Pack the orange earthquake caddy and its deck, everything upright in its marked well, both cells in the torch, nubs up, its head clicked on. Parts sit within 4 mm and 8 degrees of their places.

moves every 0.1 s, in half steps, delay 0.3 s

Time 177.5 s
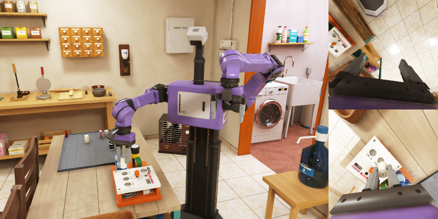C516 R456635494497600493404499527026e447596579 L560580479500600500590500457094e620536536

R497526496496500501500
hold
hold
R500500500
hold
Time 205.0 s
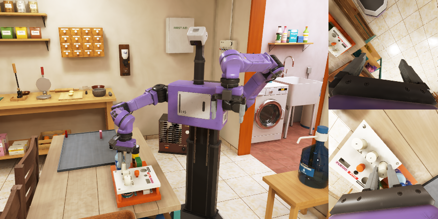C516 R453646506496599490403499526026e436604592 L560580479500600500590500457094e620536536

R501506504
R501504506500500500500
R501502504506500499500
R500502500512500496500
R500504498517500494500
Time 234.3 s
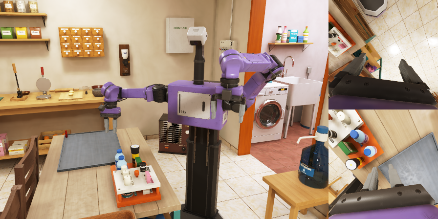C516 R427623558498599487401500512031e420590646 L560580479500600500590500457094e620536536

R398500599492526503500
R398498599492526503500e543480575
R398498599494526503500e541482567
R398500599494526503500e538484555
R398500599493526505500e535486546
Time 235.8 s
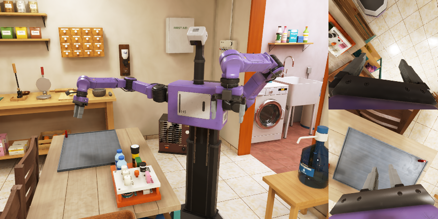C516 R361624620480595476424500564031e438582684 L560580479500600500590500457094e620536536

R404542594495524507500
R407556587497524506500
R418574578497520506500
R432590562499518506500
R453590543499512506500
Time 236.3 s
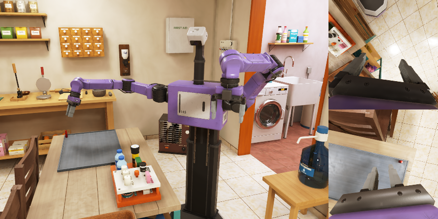C516 R339629641472593476437501578031e434585681 L560580479500600500590500457094e620536536

R473576524
R487552510
R496528503500502502500
hold
hold
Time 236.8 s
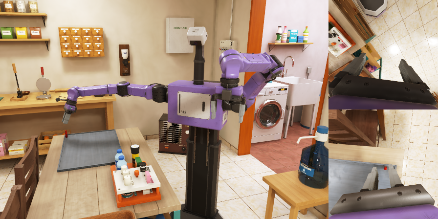C516 R326646654466591478446500584031e428589672 L560580479500600500590500457094e620536536

hold
hold
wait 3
R502520498
R502542498
R502560498
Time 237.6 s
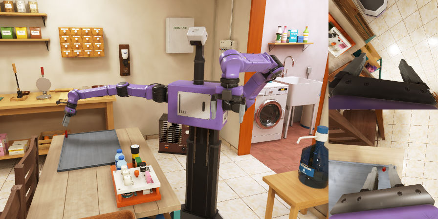C516 R325650654465591478447500585031e428590671 L560580479500600500590500457094e620536536

R500564500
R500562500
R502556500
R502538502
hold
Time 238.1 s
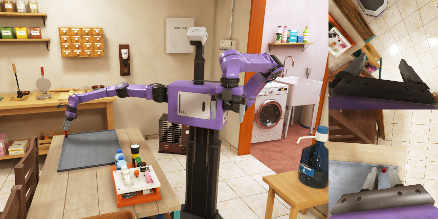C516 R326657654465591478447500585031e427591669 L560580479500600500590500457094e620536536

hold
R500500500
hold
hold
hold
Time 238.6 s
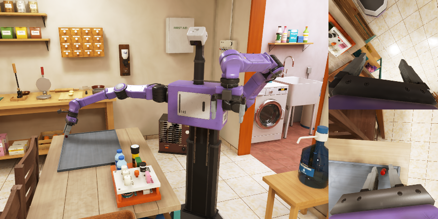C516 R326666654465591478447500585031e426592667 L560580479500600500590500457094e620536536

R500500500500500498497
hold
R500500500500500500497
hold
R500498500500500500497
hold
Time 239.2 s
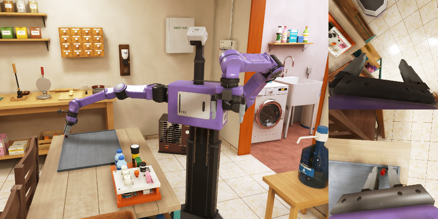C516 R326666654466591478447500585026e425592666 L560580479500600500590500457094e620536536

R502500500500500500497
R500500500
R500500500500500500497
hold
R500500500500500500497
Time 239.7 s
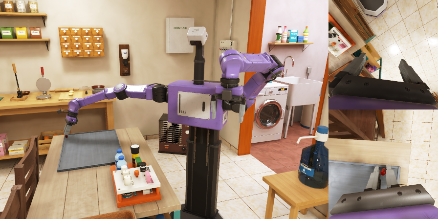C516 R326666654466591478447500585020e425592666 L560580479500600500590500457094e620536536

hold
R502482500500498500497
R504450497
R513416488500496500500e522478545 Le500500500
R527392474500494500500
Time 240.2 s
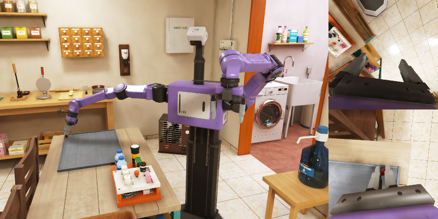C516 R326666654466591478447500585014e425592666 L560580479500600500590500457094e620536536

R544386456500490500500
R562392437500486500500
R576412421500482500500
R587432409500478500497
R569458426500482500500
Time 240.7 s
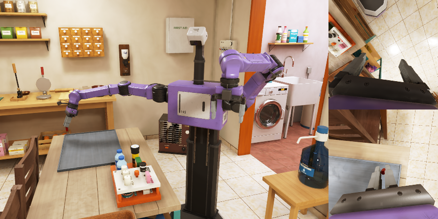C516 R329650650467591477444500583015e430589675 L560580479500600500590500457094e620536536

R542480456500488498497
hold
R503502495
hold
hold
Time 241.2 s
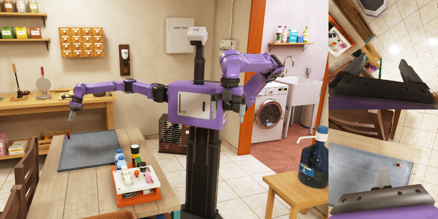C516 R344636635469591474435499576000e437585684 L560580479500600500590500457094e620536536

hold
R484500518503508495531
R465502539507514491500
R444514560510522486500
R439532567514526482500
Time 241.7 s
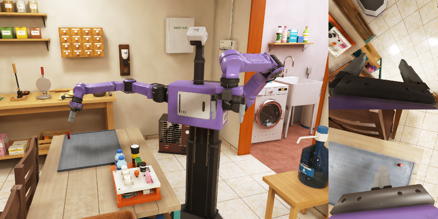C516 R344636635470592473434500575000e437586684 L560580479500600500590500457094e620536536

R451554557514528482500
R469568539512528484500
R487564522510522486500
R495550511507516491500
R501530504
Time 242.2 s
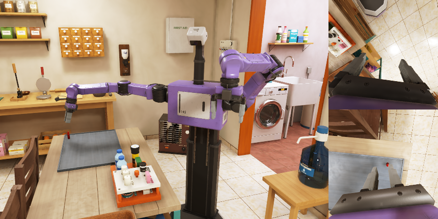C516 R334642646477596485447501585031e429587674 L560580479500600500590500457094e620536536

R500514502502504498500
hold
hold
hold
hold
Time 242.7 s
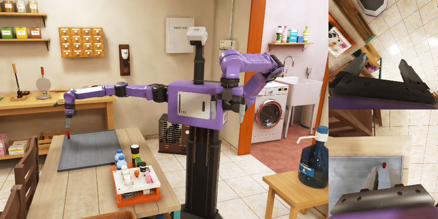C516 R333651648481598490455500589031e426589666 L560580479500600500590500457094e620536536

hold
R500520502
R502542502
R502558502
R502564500
R500562500
R500558500
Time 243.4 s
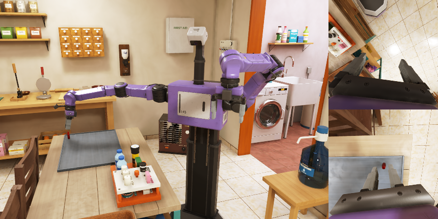C516 R333655648482598491455500590031e425589666 L560580479500600500590500457094e620536536

R500538502
hold
R500504502
hold
hold
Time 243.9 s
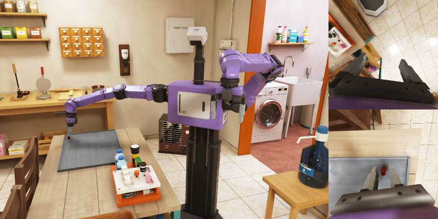C516 R333666648482598490455500589031e424592663 L560580479500600500590500457094e620536536

hold
hold
R500500500500500500497
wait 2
R502500500500500500497
hold
R500498500500500500497
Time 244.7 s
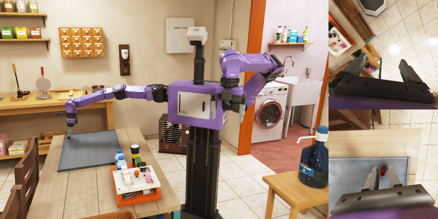C516 R333667648481598491455500589028e424592662 L560580479500600500590500457094e620536536

R500498500
R500498500500500500497
hold
R500500500500500500497
hold
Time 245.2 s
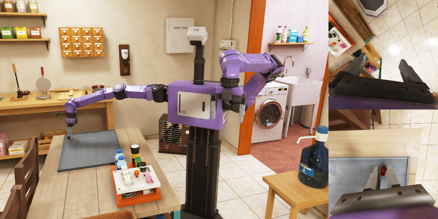C516 R333666648481598491455500589019e424592662 L560580479500600500590500457094e620536536

R500500500500500500497
R502482500
R504448497500500500497
R513414488500498500500
R526390472500494500500
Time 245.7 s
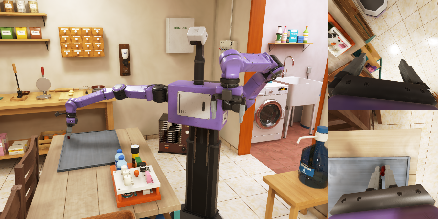C516 R333666648482598491455500589014e424592662 L560580479500600500590500457094e620536536

R544386454500488502500e532472556
R562394435500484502500e534472558
R578412419500480500500e531476550
R588432407500476498500e530478540
R595450400500474498500e522486531
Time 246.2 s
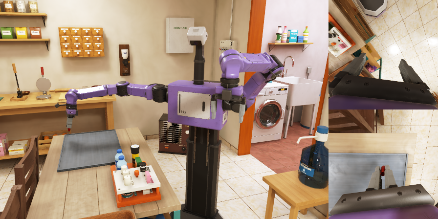C516 R338648643481598490452500588014e428588671 L560580479500600500590500457094e620536536

R599464398500474498500e517488522
R601472395500474498500
R603480395500474498500
R604488393500472498500
R604494393500472498500
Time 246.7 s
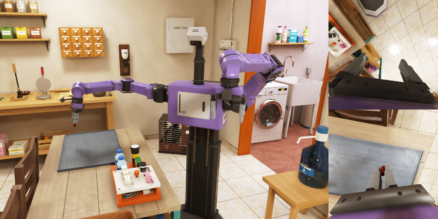C516 R354635626483598487439499579014e434584680 L560580479500600500590500457094e620536536

R604498393500472498500
R604498393500472498500
R602500393500472498500
R602500393500474498500
R602500393498474498500
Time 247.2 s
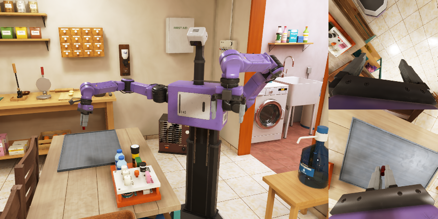C516 R376632604485598485425499566014e434584680 L560580479500600500590500457094e620536536

R603500395498474498500
R603502395500472498500
R603500395500472500500
R603500395500472500500
R603500397500474500500
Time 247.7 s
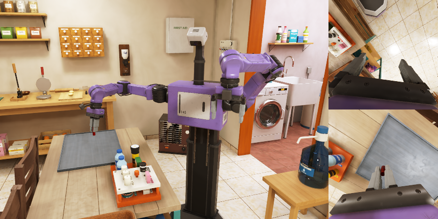C516 R398632582489598482413500550014e428587672 L560580479500600500590500457094e620536536

R601500397500474500500
R601500395498474500500
R601500395498474498500e485518389
R603500395498474498500e492520380
R603500397500474498500e499518377
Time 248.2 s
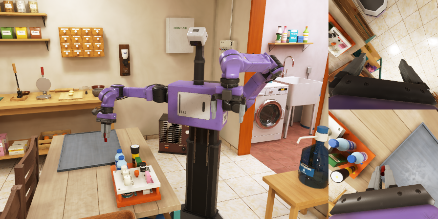C516 R422632558493598481405499530014e421589654 L560580479500600500590500457094e620536536

R601498395500474500500e509514374
R601500397500472500500
R601498397498472500500
R603500397498472500500
R601498397498474500500
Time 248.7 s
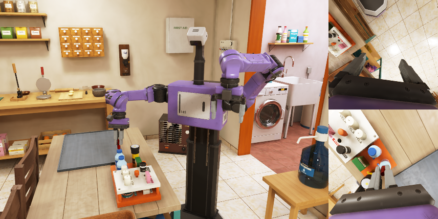C516 R442632538497598480401500513014e420593628 L560580479500600500590500457094e620536536

R601504397498474500500
R599512398498474500500
R588534409498476500500
R569560428498482500500e553534432
R544572454498488500500
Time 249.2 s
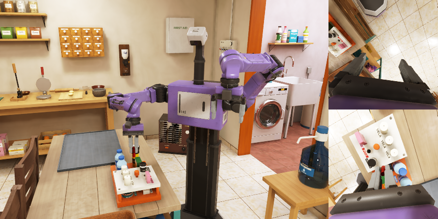C516 R466633514502598480400500491014e428593602 L560580479500600500590500457094e620536536

R521568475
R505546489
R500526498
hold
hold
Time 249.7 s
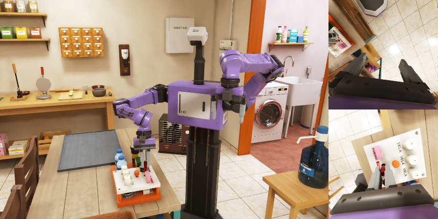C516 R478644501503598480402499480014e438598588 L560580479500600500590500457094e620536536

hold
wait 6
R500504500500500498500
R500508500
R500514500
R500516502
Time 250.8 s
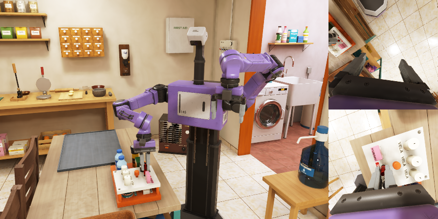C516 R478647501504598479402499480014e439600588 L560580479500600500590500457094e620536536

R498520502
R500520502
R500514500
hold
R500502500
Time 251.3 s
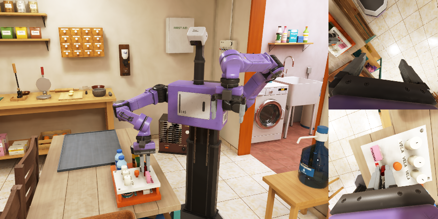C516 R478649502504598479402500480014e439601588 L560580479500600500590500457094e620536536

hold
hold
R500500500500500500510
hold
hold
hold
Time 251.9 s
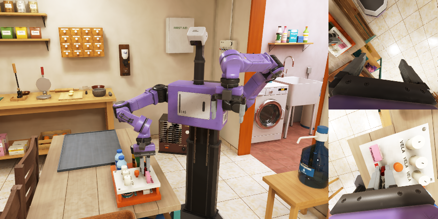C516 R478651502504598479402500480014e439602588 L560580479500600500590500457094e620536536

R500486500
R500462500
R500432502502500500500
R498406502504500501500
R499394508506500501500
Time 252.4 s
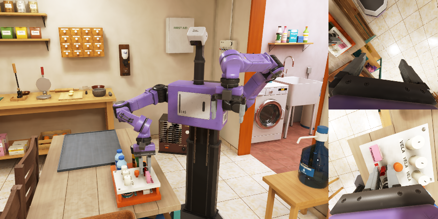C516 R478650501504598479402500480024e439602588 L560580479500600500590500457094e620536536

R502388516508500503500
R505400536510500503540
R508422561512500502540
R508456576510500503540e476478530
R506488574510500501513
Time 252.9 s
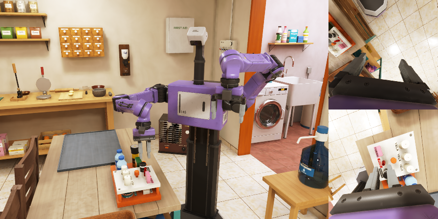C516 R478633502504598482402500480024e439591587 L560580479500600500590500457094e620536536

R504506556
R502510532
hold
hold
hold
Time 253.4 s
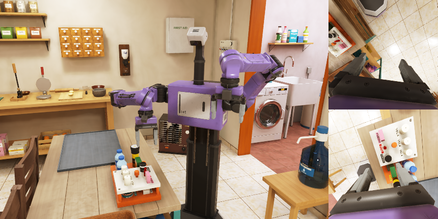C516 R479623516502599489402500480070e434586592 L560580479500600500590500456094e620536536

hold
hold
hold
hold
hold
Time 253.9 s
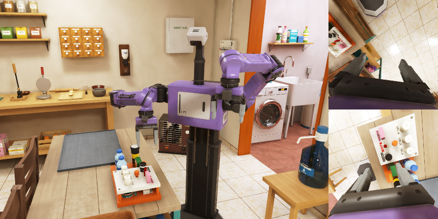C516 R479624517502599490402500480070e434586593 L560580479500600500590500457094e620536536

R500500500
hold
hold
hold
hold
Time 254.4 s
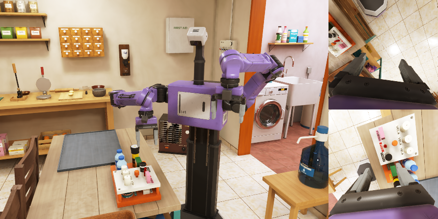C516 R479624517502599490402500480070e434586593 L560580479500600500590500457094e620536536

done
